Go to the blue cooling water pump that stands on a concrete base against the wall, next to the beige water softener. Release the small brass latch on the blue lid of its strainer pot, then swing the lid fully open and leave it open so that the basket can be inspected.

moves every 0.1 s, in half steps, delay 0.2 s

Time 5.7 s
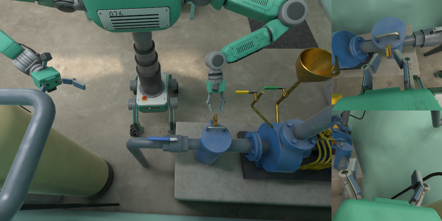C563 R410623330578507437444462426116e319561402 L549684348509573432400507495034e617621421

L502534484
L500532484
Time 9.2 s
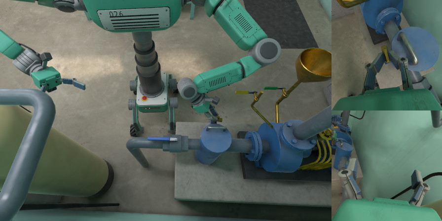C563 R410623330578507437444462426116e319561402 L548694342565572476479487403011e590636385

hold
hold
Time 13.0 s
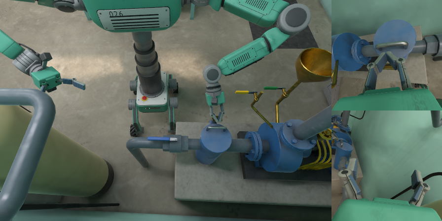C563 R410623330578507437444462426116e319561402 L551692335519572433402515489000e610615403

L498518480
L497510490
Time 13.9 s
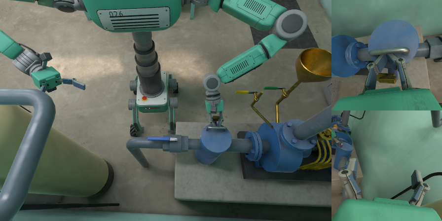C563 R410623330578507437444462426116e319561402 L551697330518572433402515489000e608617399

L499456472508500499500
L498448460512500499500
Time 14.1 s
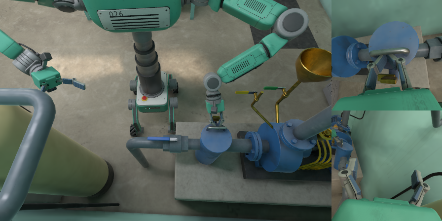C563 R410623330578507437444462426116e319561402 L551694329518573435402516490000e608615399

L498444449516498500500
L498448441520498498500
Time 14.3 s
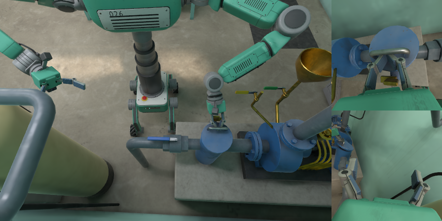C563 R410623330578507437444462426116e319561402 L551689325519576438402516491000e607611397

L499454436524500499500e471470456
L498462429530500499500
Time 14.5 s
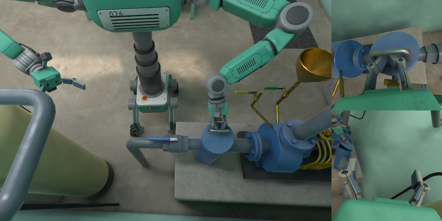C563 R410623330578507437444462426116e319561402 L550684320519581444402518491000e605607394

L498470427534500500500
L496478429534500500500
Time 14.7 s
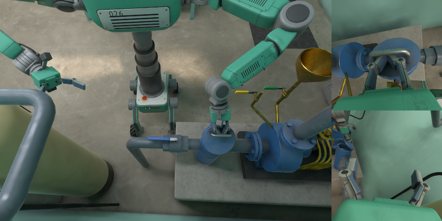C563 R410623330578507437444462426116e319561402 L550680312520586454402519493000e601604389

L497486435534500498500
L498494443534500498500
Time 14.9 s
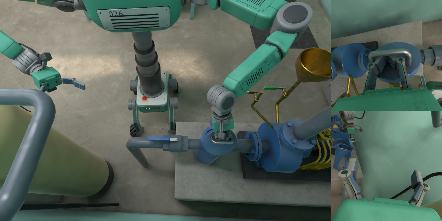C563 R410623330578507437444462426116e319561402 L550678304520592466402519496000e594602382

L498500447536500498500
L497506455534500498500
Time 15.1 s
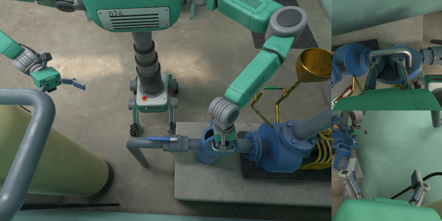C563 R410623330578507437444462426116e319561402 L550678298520596479402521499000e587601376

L498506462532498500500
L501508470528498499500
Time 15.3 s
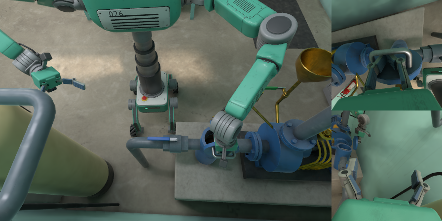C563 R410623330578507437444462426116e319561402 L549679292521598492402521502000e577603369

L500508478524500499500
L502506484518500498500
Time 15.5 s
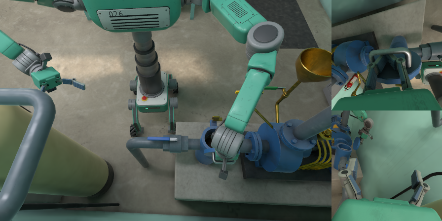C563 R410623330578507437444462426116e319561402 L549680289521598504402520504000e567606364

L501504490512500497500
L502500498506500499500
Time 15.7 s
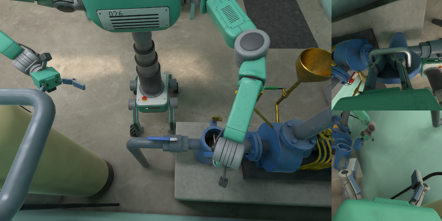C563 R410623330578507437444462426116e319561402 L549682286521597512402520506000e559609361

hold
hold
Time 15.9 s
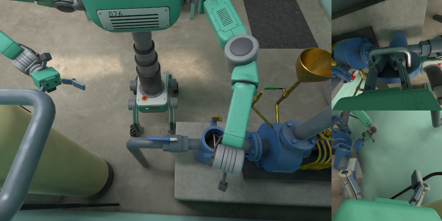C563 R410623330578507437444462426116e319561402 L549682286521597515402520506000e554611360

hold
L502486502
L502470500498500500500
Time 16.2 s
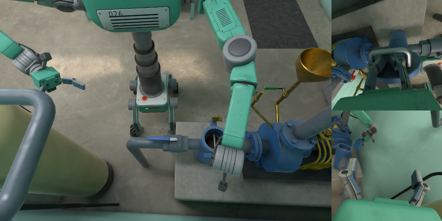C563 R410623330578507437444462426116e319561402 L549682286521597515402520507000e554611360

L503448494492500501500
L501432488484500500500
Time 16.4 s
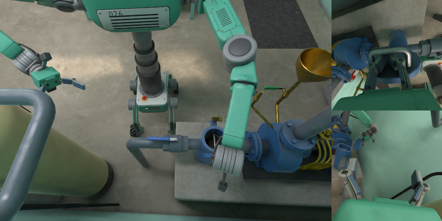C563 R410623330578507437444462426116e319561402 L549680286521597515402521507000e555609360

L503416490474500501500
L502410500468500500540
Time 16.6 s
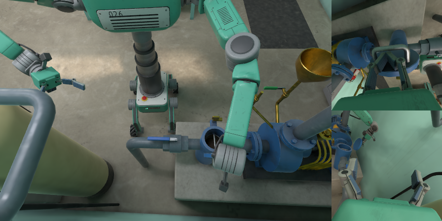C563 R410623330578507437444462426116e319561402 L549674284521597511402520506000e559605361

L501420524466500502540
L497436548466500502540e593460553
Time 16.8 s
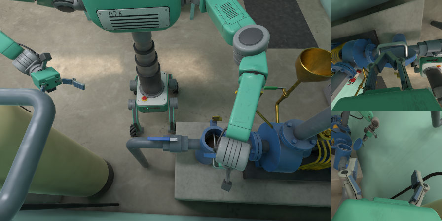C563 R410623330578507437444462426116e319561402 L549665283521598500402521504000e567597365

L494446568466500502540
L489448581464500502540
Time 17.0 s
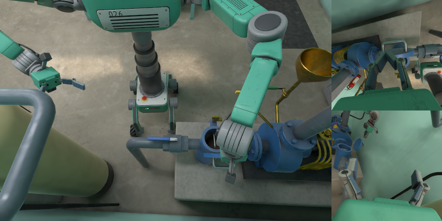C563 R410623330578507437444462426116e319561402 L549657287521597488402521501000e578592371

L488454593466500502540
L485462601468500502540
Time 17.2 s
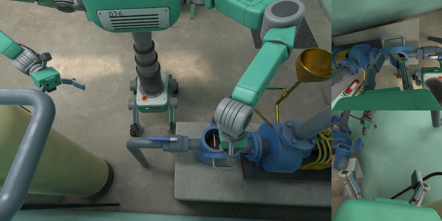C563 R410623330578507437444462426116e319561403 L548651294520594474402521498039e589588379

L485472595472498503540
L489480583476498501535
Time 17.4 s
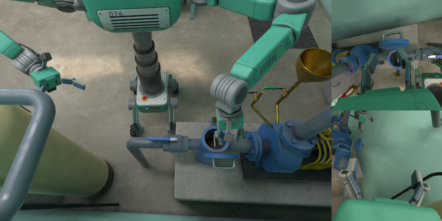C563 R410623330578507437444462426116e319561403 L546647305520590462402520496068e597586387

L491488563484500500500e528508533
L493492544490500501500e518512520
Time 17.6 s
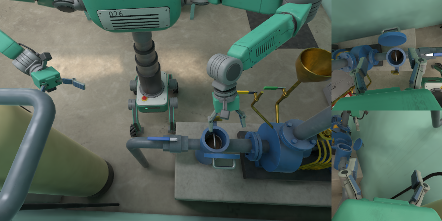C563 R410623330578507437444462426116e319561402 L544644315519586452402518493100e602586393

L497496524
L501498510498500500500
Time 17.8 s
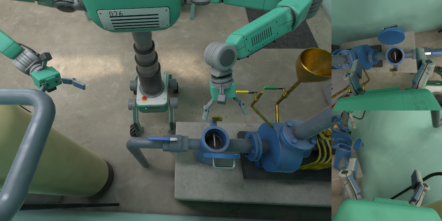C563 R410623330578507437444462426116e319561403 L543643321519583447402518492116e604587396

hold
L500498502
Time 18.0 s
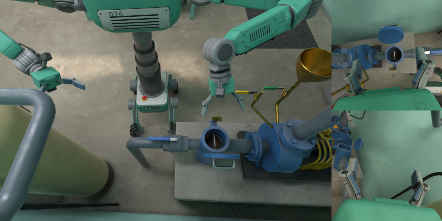C563 R410623330578507437444462426116e319561403 L543643322519582446402517492116e604588397

hold
hold
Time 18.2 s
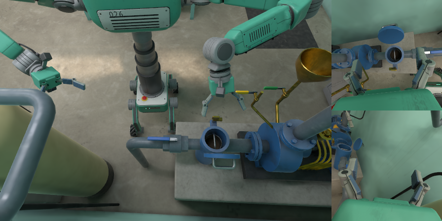C563 R410623330578507437444462426116e319561403 L543643323519582446402517492116e605588397

hold
hold
